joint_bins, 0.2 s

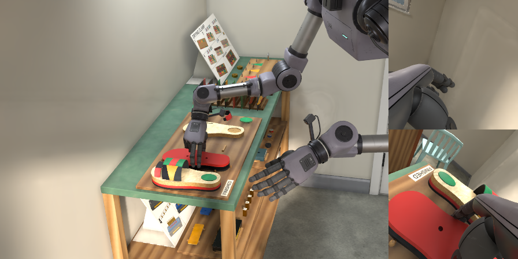R joints 15 6 72 41 -73 -75, 494 -225 40, 2 -1 -100, 40 91 0, 84, tips 15 0 125, 25 98 127, 5 100 125, -12 42 56, -28 39 51. L joints -36 16 127 -34 -29 113, 390 323 296, 76 -38 -53, -52 -84 -14, 96, tips 15 12 123, 26 -105 124, 5 -106 125, -16 -106 122, -40 -102 103. Torso joints 679. Base. Camera 658 1403 1010, -8 -88 -46, -99 12 -6

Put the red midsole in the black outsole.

129 128 123 129 131 125 182 128 128 128 128 128 128 128 128 128 128 128 128 128 128 128 128 128 128 128 128 128 255 128 128 128 128 128 128 128 128 128 128 128 128 128 128 128 128 128 128 128
